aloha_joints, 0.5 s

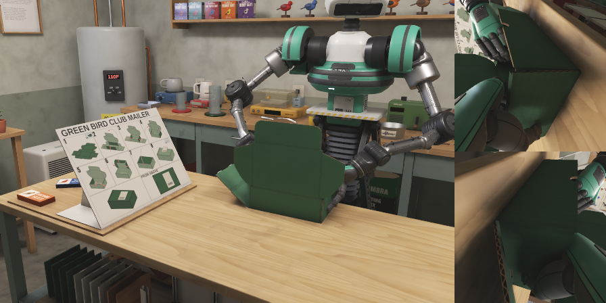R joints 38 44 -68 85 -84 10 68, 546 -108 31, 81 8 -58, -8 100 1, 0, tips 15 43 123, 20 55 126, 3 55 125, -13 54 122, -31 53 110. L joints 17 32 -34 92 60 -36 -86, 527 111 36, 68 0 -74, -4 100 -4, 6, tips 17 -37 123, 20 -58 124, 5 -57 123, -12 -58 120, -27 -59 109. Torso joints 361. Base. Camera 1620 444 522, -82 -51 -28, -53 85 0
[0.294, 0.553, -0.589, 1.597, 1.044, -0.629, -1.498, 0.06, 0.017, -0.037, 0.123, 0.020, -0.058, 0.124, 0.005, -0.057, 0.123, -0.012, -0.058, 0.120, -0.027, -0.059, 0.109, 0.655, 0.765, -1.183, 1.487, -1.458, 0.175, 1.190, 0.00, 0.015, 0.043, 0.123, 0.020, 0.055, 0.126, 0.003, 0.055, 0.125, -0.013, 0.054, 0.122, -0.031, 0.053, 0.110, 0.361, 0.000, 0.000, 0.000]

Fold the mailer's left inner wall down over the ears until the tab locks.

[0.269, 0.540, -0.606, 1.570, 0.991, -0.526, -1.553, 0.00, 0.017, -0.042, 0.122, 0.020, -0.056, 0.123, 0.005, -0.050, 0.120, -0.012, -0.057, 0.120, -0.027, -0.058, 0.108, 0.633, 0.753, -1.161, 1.477, -1.430, 0.177, 1.138, 0.00, 0.015, 0.068, 0.111, 0.020, 0.034, 0.116, 0.004, 0.047, 0.121, -0.013, 0.051, 0.120, -0.029, 0.053, 0.110, 0.361, 0.000, 0.000, 0.000]
